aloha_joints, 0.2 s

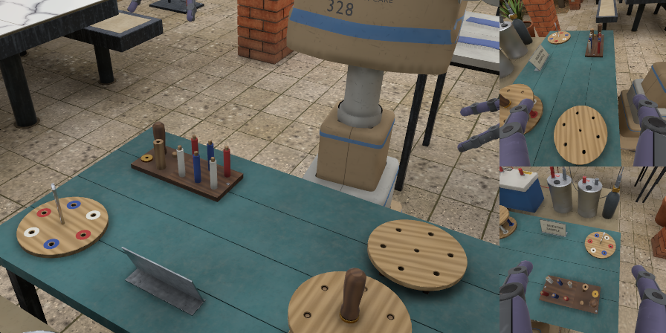R joints 22 113 12 142 -63 1 -123, 375 -395 423, 74 3 -68, 6 -100 2, 126, tips 0 -74 146, 0 74 147. L joints 77 58 -58 77 -83 39 117, 432 279 319, 8 -82 -56, -100 -6 -5, 126, tips 0 75 146, 0 -74 147. Torso joints 570. Base. Camera 1315 255 776, -75 -34 -57, -42 91 0
[1.349, 1.014, -1.008, 1.342, -1.450, 0.677, 2.050, 1.00, 0.000, 0.075, 0.146, 0.000, -0.074, 0.147, 0.381, 1.964, 0.206, 2.486, -1.092, 0.019, -2.150, 1.00, 0.000, -0.074, 0.146, 0.000, 0.074, 0.147, 0.570, 0.000, 0.000, 0.000]

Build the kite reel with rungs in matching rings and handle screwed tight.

[1.352, 1.012, -1.012, 1.335, -1.453, 0.678, 2.045, 1.00, 0.000, 0.075, 0.146, 0.000, -0.074, 0.147, 0.375, 1.966, 0.209, 2.484, -1.089, 0.017, -2.149, 1.00, 0.000, -0.074, 0.146, 0.000, 0.074, 0.147, 0.570, -0.015, -0.049, 0.070]
